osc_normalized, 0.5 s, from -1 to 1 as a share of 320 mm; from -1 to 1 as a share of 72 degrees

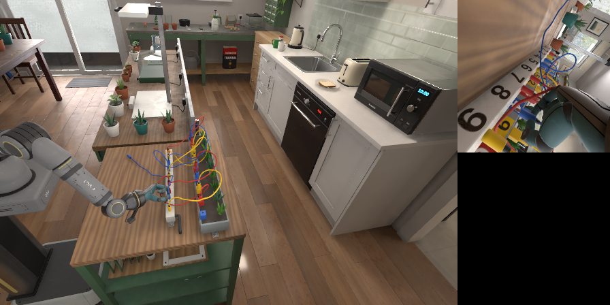R 640 -122 878, 94 -8 -34, 10 99 4, 2, tips 14 28 90, 15 47 91, 5 38 52. Base. Camera 696 -751 1595, 21 75 -63, 97 -22 6

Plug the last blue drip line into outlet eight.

[0.000, 0.000, -0.001, 0.000, 0.000, 0.000, 1.00, 0.000, 0.000, 0.000, 0.000, 0.000, 0.000, 0.000, 0.000, 0.000, 0.000, 0.000, 0.000]
